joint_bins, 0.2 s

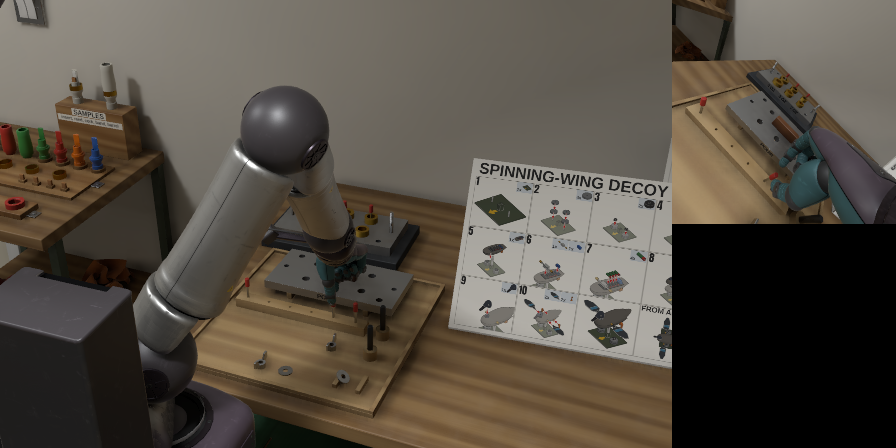R joints 61 31 49 122 -16 2 -20, 499 -74 81, 6 2 -100, 98 20 6, 9, tips 15 30 124, 15 65 126, 6 43 74, -10 40 66, -21 39 59. Torso joints 686. Base. Camera -688 -551 943, 81 32 -49, 36 -93 -1

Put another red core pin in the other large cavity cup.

124 131 122 129 127 123 127 10 127 130 128 128 125 128 128 128 128 128 128 128 128 128 128 128 128 128 128
